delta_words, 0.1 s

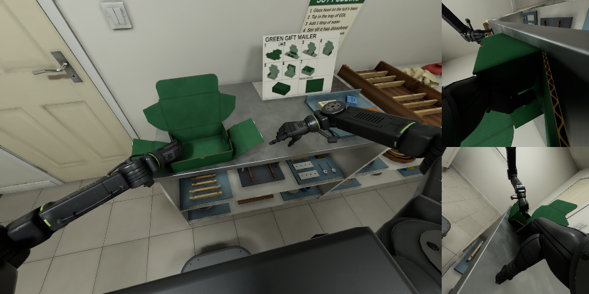R 237 486 395, -37 93 2, -92 -36 -17, 59, tips 13 -11 103, 13 85 105, 5 36 62, -8 34 56, -18 33 50. L -180 489 387, -18 44 88, -98 -2 -20, 0, tips 20 -32 105, 14 -41 104, 5 -38 53, -9 -36 47, -19 -35 43. Base. Head -12 52. Camera 534, 0 79 62, 100 0 0

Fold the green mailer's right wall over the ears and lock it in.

R left 4 down 7 away 18 tipaway 0 open 1t500501500i500503499m500500500r500500500l501500500 L down 2 tipaway 1t505462476i509532474m500500500r500500500l501501501 B500500500
